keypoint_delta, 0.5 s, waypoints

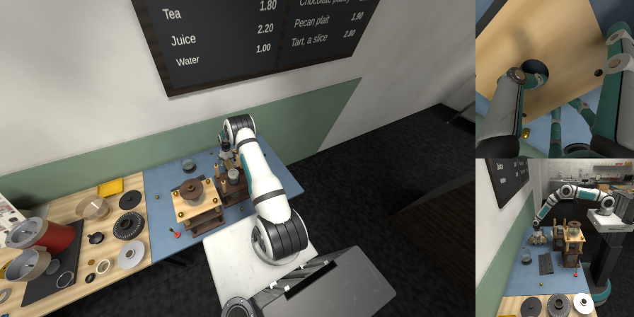R -77 942 699, 0 100 0, -90 0 -43, 51, tips 0 -33 145, 107 -35 134, 17 29 145, -18 29 145, -107 -34 134. Base. Head -25 52. Camera 972, 0 79 61, 100 0 0

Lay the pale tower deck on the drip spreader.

R493419499489501483509500517t500534480i491503507m489472486r512472486l509503507 B500500500
